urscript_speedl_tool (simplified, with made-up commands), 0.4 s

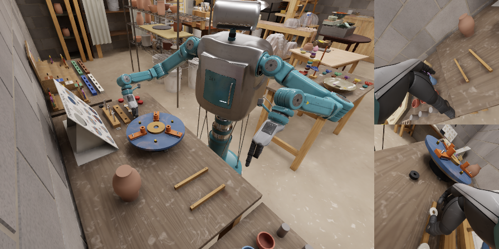R -300 689 967, 0 100 0, 44 0 -90, 21, tips 16 22 107, 17 72 107, 6 43 74. L 262 494 474, 0 100 1, 65 0 76, 72, tips 15 12 123, 16 -106 124, 6 -44 74. Base. Camera 706, 2 61 79, 100 -3 0

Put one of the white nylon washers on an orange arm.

right: speedl(in_tool([-0.002, 0.001, 0.022, 0.00, 0.00, 0.00]), a=5)
right: rq_move(199)
right: set_thumb([0.000, 0.000, 0.000])
right: set_index([0.000, 0.000, 0.000])
right: set_middle([0.000, 0.000, 0.000])
left: speedl(in_tool([0.000, 0.000, 0.000, 0.00, 0.00, 0.00]), a=5)
left: rq_move(64)
left: set_thumb([0.000, 0.000, 0.000])
left: set_index([0.000, 0.000, 0.000])
left: set_middle([0.000, 0.000, 0.000])
set_base([0.000, 0.000, 0.000])
